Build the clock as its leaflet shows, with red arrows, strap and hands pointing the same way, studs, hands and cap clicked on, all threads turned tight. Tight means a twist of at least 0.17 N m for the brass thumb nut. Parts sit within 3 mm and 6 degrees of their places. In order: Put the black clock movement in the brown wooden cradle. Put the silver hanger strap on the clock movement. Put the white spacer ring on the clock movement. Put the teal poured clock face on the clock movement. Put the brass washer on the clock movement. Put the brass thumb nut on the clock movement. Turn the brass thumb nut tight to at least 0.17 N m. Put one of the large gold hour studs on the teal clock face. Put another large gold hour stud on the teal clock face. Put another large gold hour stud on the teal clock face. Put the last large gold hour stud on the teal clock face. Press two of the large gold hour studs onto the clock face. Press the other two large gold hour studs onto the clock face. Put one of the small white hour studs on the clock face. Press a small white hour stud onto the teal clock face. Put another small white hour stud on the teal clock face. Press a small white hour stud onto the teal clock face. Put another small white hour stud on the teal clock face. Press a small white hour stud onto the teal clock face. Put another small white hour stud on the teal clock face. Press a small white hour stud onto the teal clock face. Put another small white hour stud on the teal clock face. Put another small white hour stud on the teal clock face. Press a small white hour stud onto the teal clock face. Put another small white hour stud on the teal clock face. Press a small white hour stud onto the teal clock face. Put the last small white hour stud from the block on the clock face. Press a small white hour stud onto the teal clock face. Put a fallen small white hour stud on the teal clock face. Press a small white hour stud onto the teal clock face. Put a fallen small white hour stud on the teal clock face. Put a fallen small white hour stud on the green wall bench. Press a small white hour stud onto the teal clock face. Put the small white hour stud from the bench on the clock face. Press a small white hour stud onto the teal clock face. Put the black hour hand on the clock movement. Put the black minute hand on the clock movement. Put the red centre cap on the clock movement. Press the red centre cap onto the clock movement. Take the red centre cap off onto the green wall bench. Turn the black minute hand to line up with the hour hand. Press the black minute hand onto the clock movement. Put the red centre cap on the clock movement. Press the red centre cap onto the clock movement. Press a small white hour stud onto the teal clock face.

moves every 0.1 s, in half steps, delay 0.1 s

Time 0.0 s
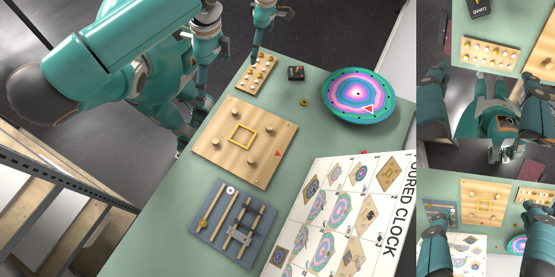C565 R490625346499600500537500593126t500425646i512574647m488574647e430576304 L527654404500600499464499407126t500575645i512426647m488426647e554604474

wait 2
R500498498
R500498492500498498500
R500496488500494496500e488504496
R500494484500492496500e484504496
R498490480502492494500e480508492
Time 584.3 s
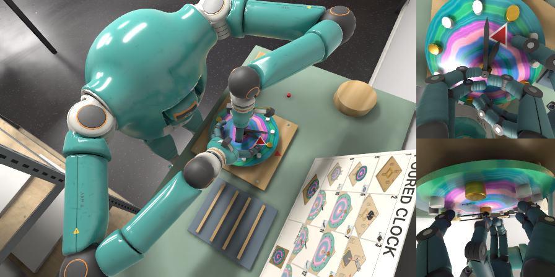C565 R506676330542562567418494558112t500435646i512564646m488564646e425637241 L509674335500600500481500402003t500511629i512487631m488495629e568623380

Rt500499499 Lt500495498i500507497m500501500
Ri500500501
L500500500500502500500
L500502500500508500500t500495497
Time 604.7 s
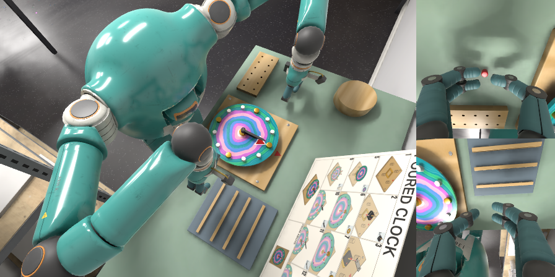C565 R482661292501600501447501415022t500480646i512519647m488519647e424610244 L553685374500600500447500415016t500517630i512484631m488484631e562617448

R453500419500520502500
R465500439500516500500
R477500460498510500500
R490500480
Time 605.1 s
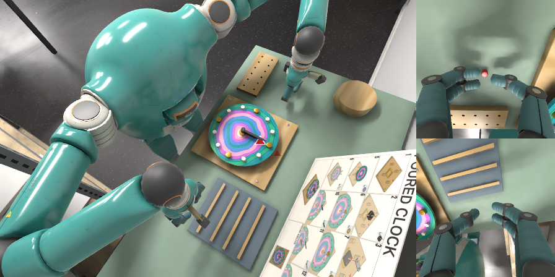C565 R472660275501600501435501424022t500480646i512519647m488519647e403611244 L553685374500600500447500415016t500517630i512484631m488484631e562617448

hold
hold
hold
hold
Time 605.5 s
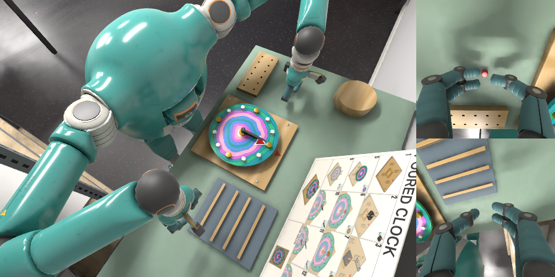C565 R470660272500600500433500426022t500480646i512519647m488519647e401611244 L553685374500600500447500415016t500517630i512484631m488484631e563617448

hold
L500502500
hold
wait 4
L498512502
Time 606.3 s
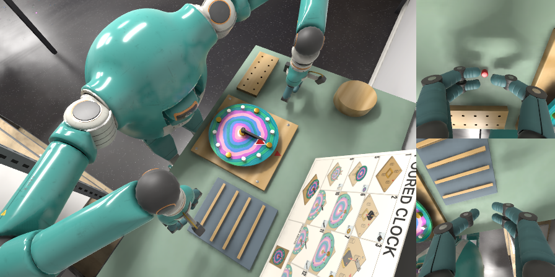C565 R470660272500600500433500425022t500480646i512519647m488519647e401611244 L553685374500600500447500415016t500517630i512484631m488484631e563617448

L498522504
L498524502
L500520500
hold
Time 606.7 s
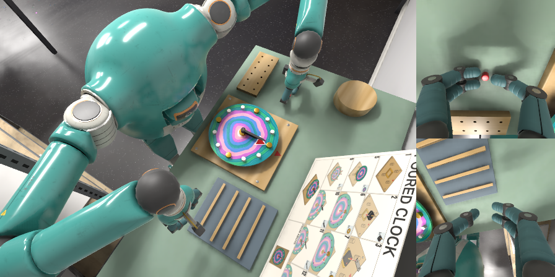C565 R470660272500600500433500425022t500480646i512519647m488519647e401611244 L553689375500600500447500415016t500517630i512484631m488484631e563618448

L500504500
hold
hold
R500500500 Lt500495500i500505500m500505500
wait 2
Lt500497500i500504500m500505500
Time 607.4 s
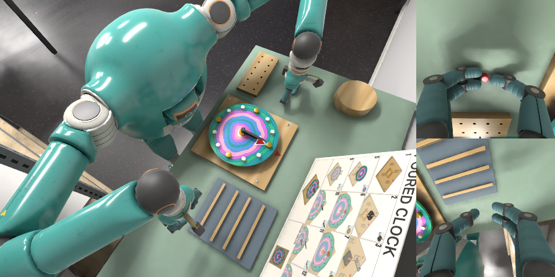C565 R470660272500600500433500425022t500480646i512519647m488519647e401611244 L553690375500600500447500415009t500513629i512487630m488487630e563618448

Lt500497501i500504501
Lt500500501i500504501m500504501
Lt500501500i500499500m500500501
Lt500499499i500501499m500501499
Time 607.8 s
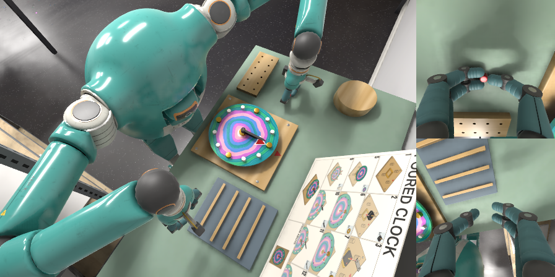C565 R470660272500600500433500425022t500480646i512519647m488519647e401611244 L553690375500600500447500415004t500511630i512490631m488491631e563618448

Lt500497498
hold
L500500500i500502500m500502500
L500490500
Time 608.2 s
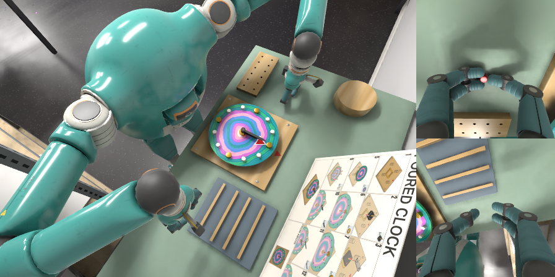C565 R470660272500600500433500425022t500480646i512519647m488519647e401611244 L553690375500600500447500415003t500511629i512490630m488491630e563618448

L496476496
L488462488
L466456469i500503498m500502498
L437454445e537516425
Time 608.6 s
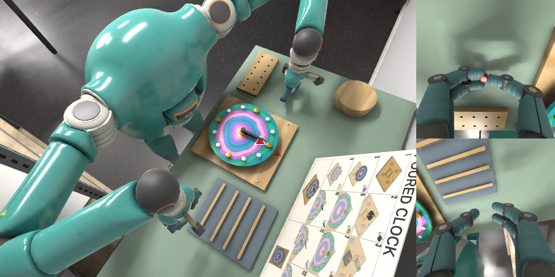C565 R470660272500600500433500425022t500480646i512519647m488519647e401611244 L552685373500600500447500415003t500511629i512490631m488492631e563618447

L419456427e548518389
L413456421
L411460423
L411462421
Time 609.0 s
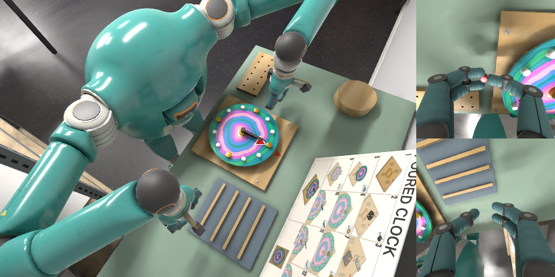C565 R470660272500600500433500425022t500480646i512519647m488519647e401611244 L536675359500600500447500415002t500511629i512491630m488492630e572621425

L415470423
L419478429e484488368
Re498494502 L435488443498500500500
L457500463
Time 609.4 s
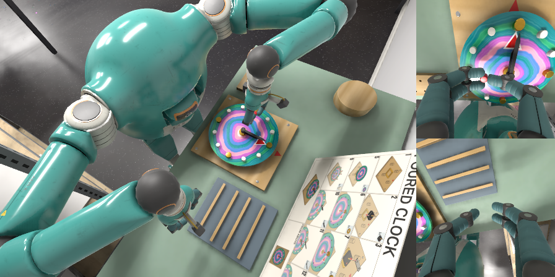C565 R470660272500600500433500425022t500480646i512519647m488519647e401611244 L517668343499600500447500415002t500511629i512491630m488492630e572621393

L478506482
L492504494
hold
hold
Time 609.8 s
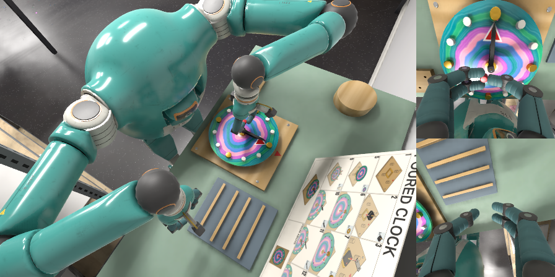C565 R470660272500600500433500425022t500480646i512519647m488519647e401610244 L511669338500600500447499415002t500511629i512491630m488492630e569621383

hold
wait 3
L500506494
L498510486
L498512482498500500500
